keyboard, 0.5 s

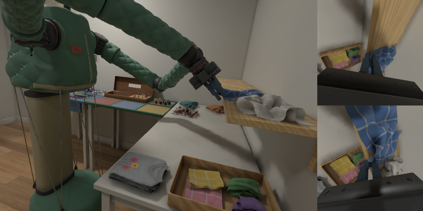R 242 105 621, 67 70 -24, 64 -71 -28, 12. L 290 104 761, 59 69 -42, 64 -72 -29, 8. Base. Camera 1213, 2 25 97, 100 -8 0

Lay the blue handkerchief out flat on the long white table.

R> a3 r1 w1 x12 L> a3 r1 w1 x8
